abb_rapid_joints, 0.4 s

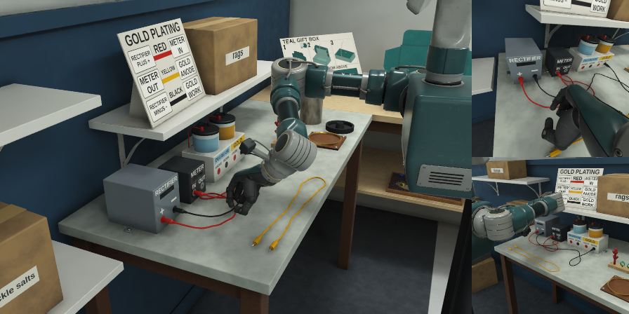R joints 93 6 -104 112 -127 100 -14, 473 120 69, 31 34 -89, 66 -75 -6, 7, tips 17 31 106, 18 63 108, 6 44 74, -10 40 66, -21 39 60. Torso joints 585. Base. Camera 202 1002 614, 26 -88 -40, -96 -28 -1
MoveAbsJ [92.9,5.6,-103.6,112.2,-127.4,100.2,-13.6], vmax, fine, tool0;
g_MoveTo 7.4;
Set_thumb [17.1,31.0,106.2];
Set_index [17.7,63.2,107.7];
Set_middle [6.5,43.7,74.0];
Set_ring [-9.9,40.2,65.9];
Set_little [-21.0,39.3,59.5];
Set_torso [585.1];
Set_base [0.0,0.0,0.0];

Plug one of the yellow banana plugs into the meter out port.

MoveAbsJ [93.0,11.6,-110.4,130.1,-141.1,92.0,-21.7], vmax, fine, tool0;
g_MoveTo 7.6;
Set_thumb [17.1,30.6,106.2];
Set_index [17.4,63.2,108.1];
Set_middle [6.5,43.8,74.2];
Set_ring [-10.0,40.2,65.9];
Set_little [-20.7,39.3,59.7];
Set_torso [588.7];
Set_base [0.2,0.1,0.0];
